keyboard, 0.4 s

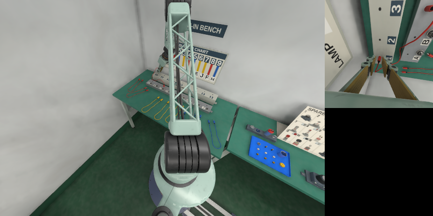R -33 725 1167, -29 87 39, -66 11 -74, 26. Base. Camera 1648, 0 78 63, 100 0 0

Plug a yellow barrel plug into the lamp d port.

> d6 r84 s12 k3 q4 l3
